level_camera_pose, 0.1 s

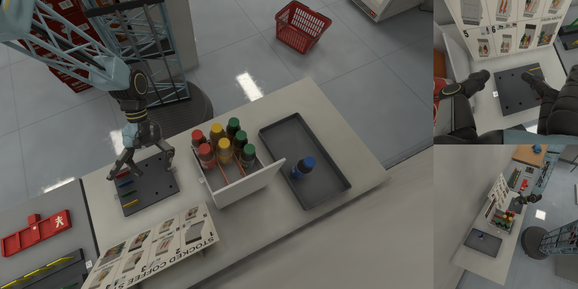R -243 700 203, 8 76 -64, -99 -3 -16, 66, tips 0 -46 175, 30 125 157, 0 43 178, -30 125 157. Base. Camera 902, -4 93 38, 100 4 0
R439675301508576436401497484066t500500500i500500500m500500500r500500500 B500500500

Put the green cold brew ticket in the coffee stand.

R426684296515573434403498476066
